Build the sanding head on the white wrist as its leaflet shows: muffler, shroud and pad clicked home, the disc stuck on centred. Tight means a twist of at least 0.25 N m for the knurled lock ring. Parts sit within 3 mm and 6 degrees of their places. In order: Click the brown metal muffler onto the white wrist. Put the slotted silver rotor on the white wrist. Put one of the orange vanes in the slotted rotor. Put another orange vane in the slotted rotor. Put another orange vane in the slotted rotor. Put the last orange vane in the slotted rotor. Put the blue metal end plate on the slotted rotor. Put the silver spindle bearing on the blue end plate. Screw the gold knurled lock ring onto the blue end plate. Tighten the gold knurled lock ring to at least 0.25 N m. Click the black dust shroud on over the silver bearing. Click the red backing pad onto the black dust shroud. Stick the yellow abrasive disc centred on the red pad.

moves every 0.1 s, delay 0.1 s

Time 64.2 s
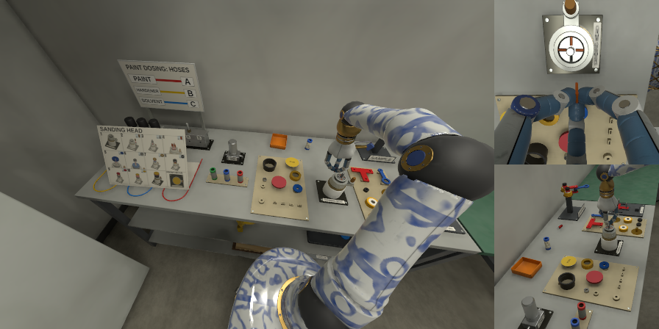C547 R589632368516599498439508421000t500492646i507504646m495503646e567549292 E509547

R504508502t500507497i492493495m506497497
R500504500t500506497i494494495m504498498
hold
R500500500
hold
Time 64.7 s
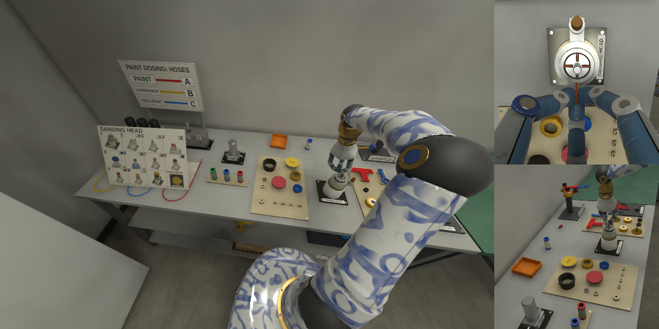C547 R592635369519598498439510421000t500492646i508504646m494503646e568550293 E509547

R501501500500501500500
R502503499
R502504499500501499500
R503505500500501499500
R502505500500501499500
